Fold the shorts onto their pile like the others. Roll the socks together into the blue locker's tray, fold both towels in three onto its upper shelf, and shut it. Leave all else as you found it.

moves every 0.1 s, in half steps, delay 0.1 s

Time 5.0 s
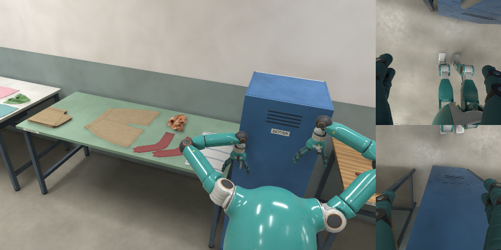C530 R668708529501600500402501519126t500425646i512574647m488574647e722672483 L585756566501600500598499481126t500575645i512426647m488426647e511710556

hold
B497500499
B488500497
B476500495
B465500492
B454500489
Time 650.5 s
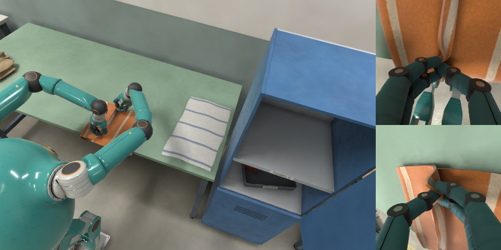C552 R420769484449585516580553473000t500494645i512502647m488505646e468710403 L402767438477597507592524469000t500508645i512495646m488499645e344691449

hold
hold
hold
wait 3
R503500499499500497500t500525484i500481489m500481490 L503500499t500475484i500519489m500516490
R505500498t500507494i500498496m500497496 L505500498t500492493i500503496m500500497
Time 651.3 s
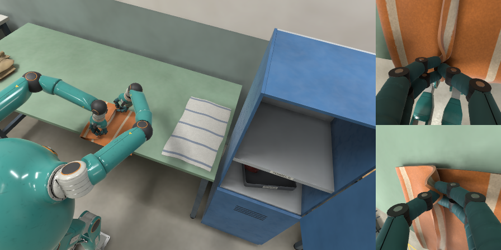C552 R420769484450585516581553473000t500494645i512503647m488505646e468710403 L402767438477597508592524469000t500508645i512495646m488499645e344691449

R506500496500500496500t500486500i500517500m500515500 L508502497t500513499i500485500m500481501
R508502497498502495500t500478500i500522500m500521500 L509504495t500520501i500478501m500477502
R508502497498502495500t500476501i500525501m500523501 L509506495t500522502i500477502m500474502
R509504495496500494500t500486501i500515501m500513501 L511504496t500513501i500487501m500486501
R513502495497500492500t500496500i500506500m500505500 L513504495t500504500i500496500m500495500
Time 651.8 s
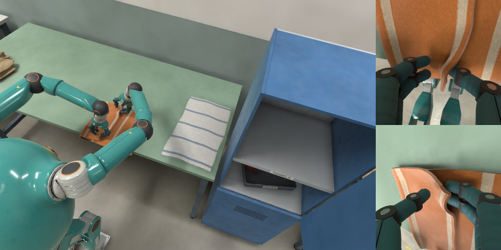C552 R423769483454588515583548472039t500471645i512527647m488527646e469708403 L405768437477597507592524469039t500529646i512473647m488473647e347692447

R515500496496500489500 L516502495
R519500494495500488500i500499500m500499500 L519502494
R519500494495500487500t500501500 L521502493
R521500493495500487500 L524502492
R522500491495500484500 L527500491
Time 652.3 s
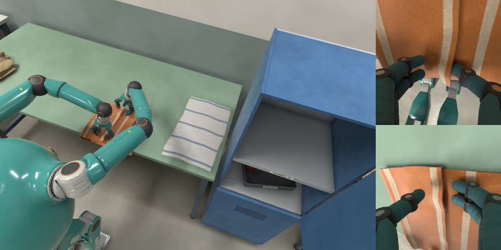C552 R428769482464593512588538470038t500472645i512527647m488527646e469705403 L410769435477597507592524469039t500529646i512472647m488473647e352693444

R527498491495500484500 L527498491
R524496492495500484500 L524496492
R516498495 L516498495
hold
hold
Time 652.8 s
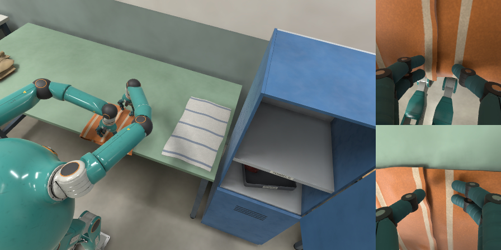C552 R433769480474596509591527469038t500472645i512527647m488527646e468702404 L415769434477597508592524469039t500529646i512472647m488473647e356694441

hold
R512480495498500495500 L511480501497500492500
R523460489496500489500 L521460502495500484500
R527452486495500487500 L526452502494500481500
R528456485495500488500 L527456500494500481500
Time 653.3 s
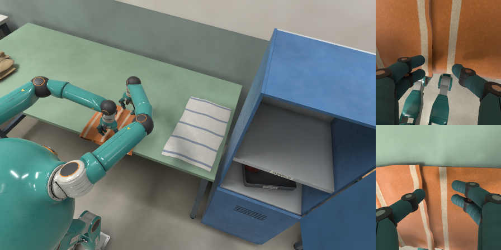C552 R438761478482598506593519469038t500472645i512527647m488527646e470698403 L420761434488599504594512468039t500529646i512472647m488473647e354691443

R534464485496500489500 L534464494494500481500
R539474484496498489500 L541476489495498484500
R540478482495498488500 L546482485495500487500
R540478482496500489500 L546480485495500487500
R540480482496500489500 L545480486496500485500
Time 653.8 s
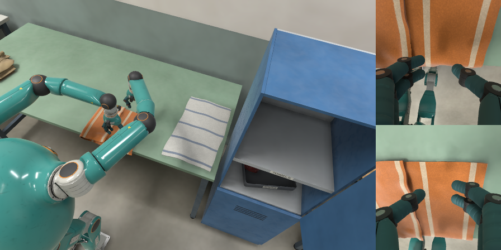C552 R448755474491600503594510469038t500472645i512527647m488527646e473692400 L430754431501600499595499469039t500529646i512472647m488473647e355689442

R540480482495500488500 L546480485495500484500
R542478483496500489500 L546480485495500484500
R537480483496500489500 L540482486495500487500
R523488489 L524488492497500492500
R508496497
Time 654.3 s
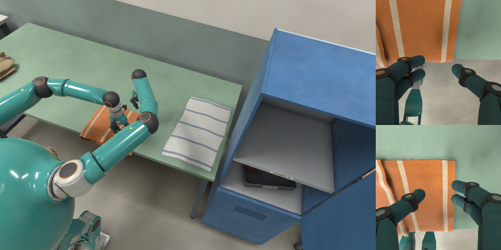C552 R458750469500600500595500469038t500472645i512527647m488527646e476688397 L441750427513599495594486469039t500529646i512472647m488473647e358689439

hold
L500500500
R500504500 L503504499502500501500
R507526499501500503500 L513524497503500508500
R513550497502500505500 L521546497504500515500
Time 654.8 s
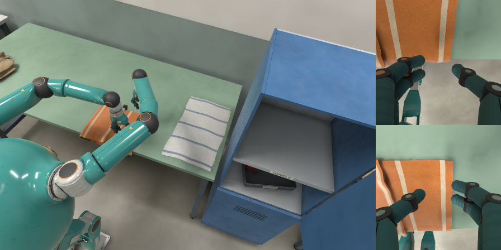C552 R458752469499600500595501469038t500472645i512527647m488527646e476689396 L442752427511599496594488469039t500529646i512472647m488473647e361690437

R518562495502500505500 L526558497506500519500
R518560495504500506500 L526558497507500517500
R517556497504500506500 L524554496507500517500
R514552498502500505500 L523548498506500514500
R510542498500500504500e501514498 L517538497504500511500
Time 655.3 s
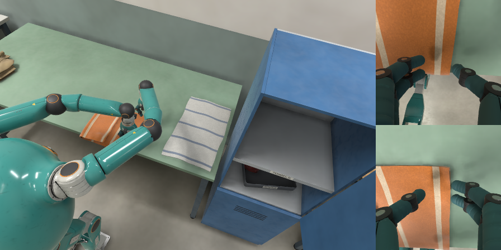C552 R462768468493600502595507469038t500472645i512527647m488527646e479698394 L448766426495600501595505469039t500529646i512472647m488473647e377700419

R504528500 L507528499
R500516500 L500520500502500501500
R498516499 L499516502
R500512500 L500512500
R500506500
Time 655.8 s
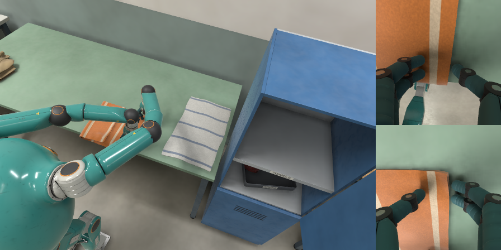C552 R463773468492600502595508469038t500472645i512527647m488527646e479699395 L449772426493600502595508469038t500528645i512472647m488473647e380703413

hold
hold
R499502502502500501500t500505500i500495500m500495500 L499502502t500496501i500506500m500506500
R496502503 L496502503501500503500
R495500502i500495500 L495502502t500495500i500506500m500506500
R495500502499500502500t500505500i500495500m500495500 L492504503t500494500i500506500m500506500
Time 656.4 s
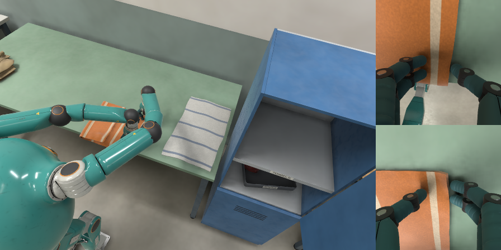C552 R462773468492600503595508469029t500476645i512523647m488523646e479700395 L449772426492600503595508468030t500525646i512478647m488478647e380703413

R495500502501500503500i500495500 L492504503t500494500i500506500m500506500
R494500504t500504500i500495500m500495500 L492504503501500503500t500494500i500506500m500506500
R495500502t500504500i500495500m500495500 L492502503t500494500i500506500m500506500
R495500502501500503500t500504500i500495500m500495500 L492502503501500503500t500494500i500506500m500506500
R494498504t500504500i500495500m500495500 L492502503t500495500i500506500m500506500
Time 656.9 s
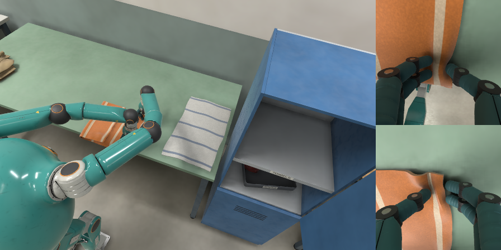C552 R461773469490599503594510469017t500482645i512516647m488516646e478700395 L447772427491600503594510468014t500517646i512486647m488486647e378703416

R495498502t500504500i500495500m500495500 L493502501501500503500t500494500i500506500m500506500
R495500502499500502500t500504500i500495500m500495500 L495502502t500494500i500507500m500506500
R495500502t500504500i500495500m500495500 L495502502501500503500t500494499i500507499m500506499
R495500502501500503500t500504500i500494500m500495500 L495502502t500494499i500507499m500507499
R495500502t500505500i500494500m500495500 L495502502499498502500t500494499i500507499m500507499
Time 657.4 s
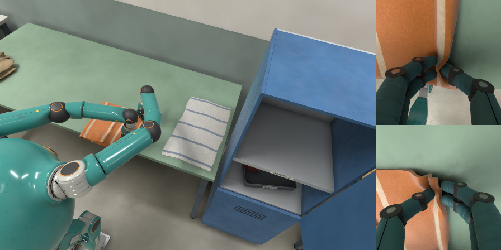C552 R459773469489599504594512469005t500488645i512510647m488509647e478700395 L445772428489599504594512468002t500511646i512492648m488492647e378702417

Rt500505500i500494499m500495500 Lt500499499i500507499
Rt500506500i500493499m500494500 Lt500497499i500503499m500503499
Rt500502499i500492498m500494499 Lt500485493i500512494m500511494
Rt500504499i500496499m500497499 Lt500474487i500519490m500519490
Rt500516493i500488495m500489495 Lt500468480i500525485m500525485
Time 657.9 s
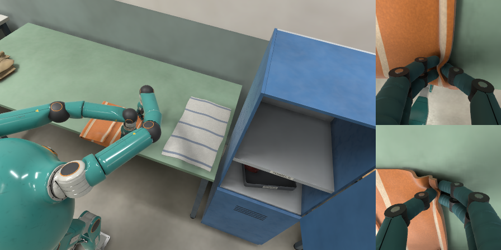C552 R459773469488599504594512469001t500488647i512507648m488506648e478700395 L445772428489599504594512469000t500511646i512494647m488494647e378703417

Rt500527486i500480490m500481490 Lm500525486
Rt500533479i500474485m500475485
hold
Rm500476486
R500498500i500476486 L501500498
R497490501 L498490499
R494480504501500503500 L495480502499500497500
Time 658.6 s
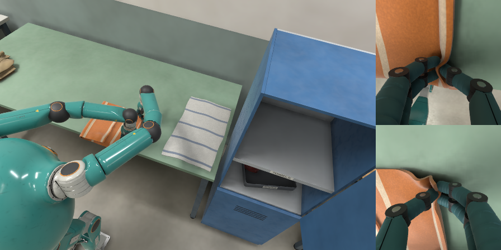C552 R459773469488599504594512469000t500492646i512505647m488505647e478700395 L445772428488599504594512469000t500509645i512495647m488495647e377702418

R492474503 L492476503498500495500
R492472503 L492474503498500495500
R491470505 L490470502498500495500
R488468505 L487468503498500495500
R486468506499500497500 L485468504497500496500
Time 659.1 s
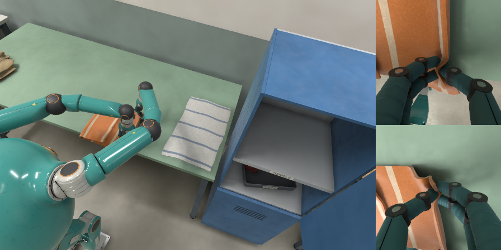C552 R456765470487599504594513469000t500492646i512505647m488505647e478696395 L443764428493600503595507469000t500509645i512495647m488495647e371696427

R484468505 L484468505497500496500
R484468505499500497500 L485468504497502496500
R487470505499500497500 L486472502497500496500
R492482503 L490482502
hold
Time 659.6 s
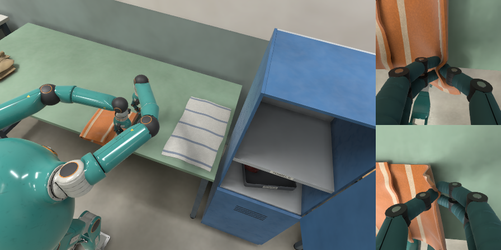C552 R453757472490599504594511469000t500492646i512505647m488505647e476692397 L439756430497600501595503469000t500509645i512495647m488495647e366691433

hold
hold
R488488505499500497500 L487488505499500497500
R475474510 L472476506499500493500
R467468513499500497500 L466468510497500492500
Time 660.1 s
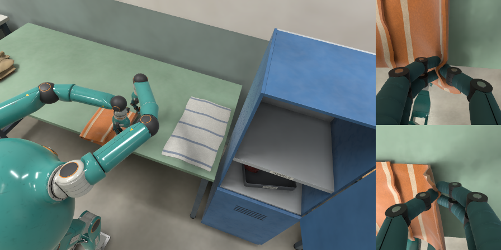C552 R451755472491600503594510469000t500492646i512505647m488505647e474691399 L437754430498600501595502469000t500509645i512495647m488495647e361689437

R469472514499500497500 L469470509496502494500
R471472513499500497500 L469472509496500494500
R470472512499500497500 L469474509497500492500
R464476514499500497500 L464478509497500492500
R462484515499500497500 L459484511496500494500i500524487
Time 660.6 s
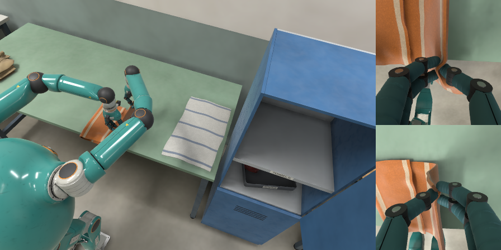C552 R442747476493600502595507469000t500492646i512505647m488505647e468687403 L428746433506600499595494469000t500509645i512495647m488495647e349685445

R461486516499500497500 L458486513496500494500
R463488517499500497500 L461486512496500494500
R463488517500502496500 L459488511496500494500
R461490516500502496500 L459492511496500494500
R460498518499500497500 L459498511497502492500e444498519
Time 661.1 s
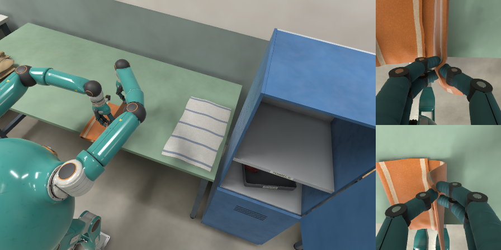C552 R432744480496600501595504468000t500492646i512505647m488505647e459686409 L417743436512599496594487469000t500509645i512495647m488495647e334684452

R462506519499500497500 L460506509496502489500e442504518
R463512517499500497500 L457512510495500491500
R461512516500500496500 L457514510495500491500
R463512517 L458512508496502489500
R462512519 L458514508496502489500
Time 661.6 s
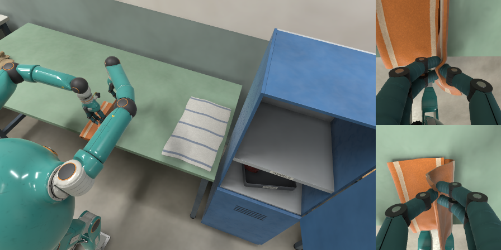C552 R420746484499600500595501469000t500492646i512505647m488505647e448687414 L405745440522597493592477469000t500509645i512495647m488495647e317687456

R464520518500500496500 L462522508495500491500
R470528516 L466530506495500491500
R472530515500502496500t500530481 L466532506495502491500
R472530515 L466532506495502491500
R470532516502500496500 L467532504494500490500
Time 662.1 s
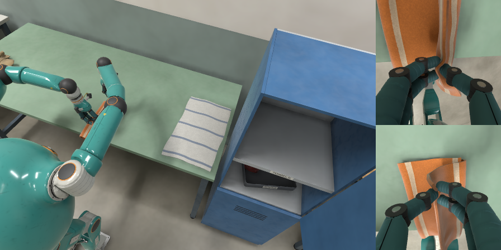C552 R410752487502600498595498468000t500492646i512505647m488505647e437691418 L396752443531595490590467471000t500509645i512495647m488496646e302693457

R472532515502500496500 L467532504495502491500
R478532514 L472532502497502492500
R485534513500500496500 L480534499497502492500m500523487
R489534513 L484536497496502494500
R490532511502502496500 L484536497496502496500
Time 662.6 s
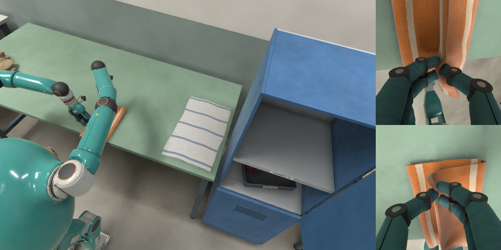C552 R404761489505600497595495469000t500492646i512505647m488505647e425697420 L389760445539591488587460471000t500509645i512495647m488496646e292700456

R490534511502502496500 L483536498496500496500e476514495
R492532512 L484532497498500495500
R496520509501500498500 L489522495
L495510493498502499500
hold
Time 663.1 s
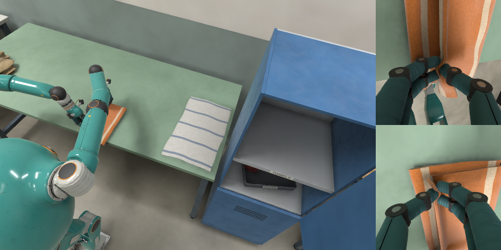C552 R401767490506600497595493469000t500492646i512505647m488505647e417701420 L386766446542590487585456472000t500509645i512495647m488496646e287702455

hold
hold
R503500508t500529481 L497504492499502502500t500471482i500523487
R500500509t500519488i500487492m500486492 L495504493500502504500t500481489i500513492m500512493
R498500508504502502500t500498497i500506498m500506498 L492502494502502505500t500501497i500494498m500493499
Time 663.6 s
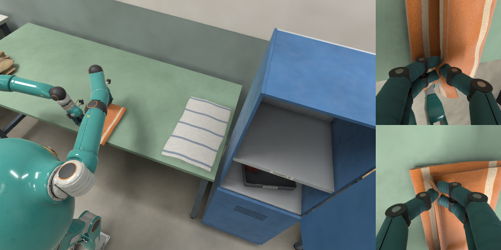C552 R400767490506600497595493469000t500492645i512505647m488505647e414701420 L386766447541590487586457472000t500509645i512495647m488496646e287702455

R498500508t500483500i500519500m500520500 L492502494501502507500t500516500i500481500m500480501
R496502507504500502500t500480501i500521501m500521500 L491504496501502507500t500519501i500480500m500478501
R488504505503500504500t500482502i500517501m500519501 L490504502501500507500t500518501i500483500m500481500
R487504505502500505500t500493500i500508500m500508500 L486504506503500508500t500507500i500492500m500492500
R485504504502500505500i500502500m500502500 L486502506504500511500t500501500i500498500m500498500
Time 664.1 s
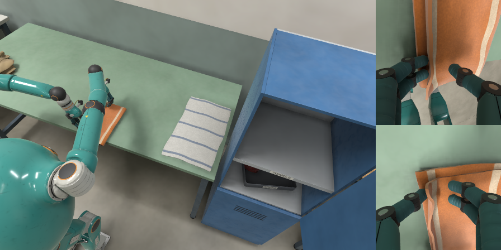C552 R398767492503600499595497468038t500472646i512526647m488527647e413702420 L383767446535593488588463471039t500529645i512473646m488473646e288701455

R482504505502500505500t500501500m500499500 L483502507505500512500
R482502505502500505500 L480502508505500513500i500501500
R487500503m500499500 L476500508504500515500
L479500507505500513500
L489500504503500508500
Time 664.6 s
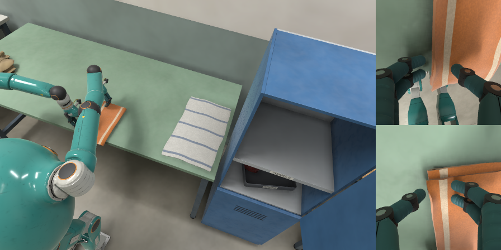C552 R395768493500600500595500468037t500473646i512526647m488526647e409703420 L377767448525597492592474470037t500527646i512474646m488474646e289698455

Re513496500 L496500500
hold
hold
hold
R495474502503500508500t500496500i500504500m500504500 L483476512503500508500t500504500i500496500m500496500
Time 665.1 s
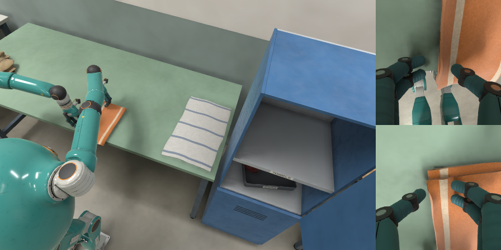C552 R395768493500600500595500468037t500473646i512526647m488526647e410702420 L376767448522597492592476470037t500527646i512474646m488474646e289698455

R492450503505500516500t500488500i500512500m500512500 L466452523505500516500t500513500i500487500m500487500
R493438501506500519500t500484500i500516500m500516500 L462442528508500520500t500516500i500484500m500484500
R494442499505500516500 L461446525506500519500
R510452489508500506500 L472454526508500511500
R528466476510500498500 L482466527512500504500e490468493
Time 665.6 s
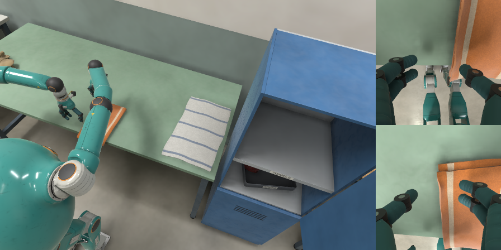C552 R393755493488599505594513469066t500458646i512541647m488541647e429692420 L367755455509600498595491469067t500543646i512459646m488459647e287688454

R542470465512500493500 L489472526514500498500e488474492
R547468459513500491500 L488468530517500497500
R551466456514502489500 L484464532519500498500
R551464456514502489500 L483462534519498498500
R551464456514500489500 L486462533519498498500
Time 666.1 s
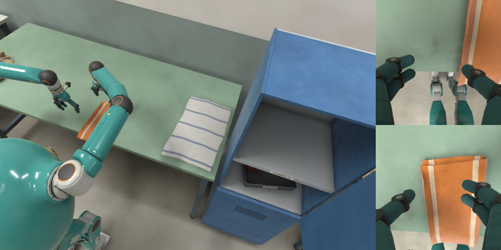C552 R407745482496598520595510469069t500456646i512542647m488542647e454681411 L363744464510598515595495468069t500544646i512458646m488457646e282682451

R551464456514500489500 L486462533519500498500
R552462454514502489500 L485462535520500496500
R551464456514502489500 L483464534519498498500
R553464457514502489500 L483464534517500497500
R553464457514502489500 L485464535517500497500
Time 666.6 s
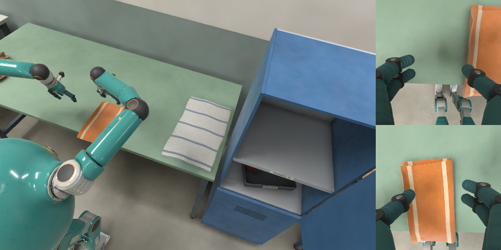C552 R419735472505594533595506469069t500456646i512542647m488542647e470672397 L359735473512595530595498468069t500544646i512458646m488457646e276678448

R553464457514502489500 L485464535520498496500
R553464457514502489500 L486462533520498496500
R545470462512500490500 L486468529516500499500
R523484480505500494500 L493484514509500500500
hold
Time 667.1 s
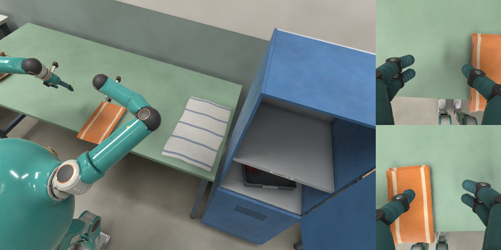C552 R433726461514588545595501469069t500456646i512542647m488542647e480668384 L355726481514588545595501468069t500544646i512458646m488457646e272676446

R499502502
R499502502500500500500
L500500500
hold
R500500500 B497500500
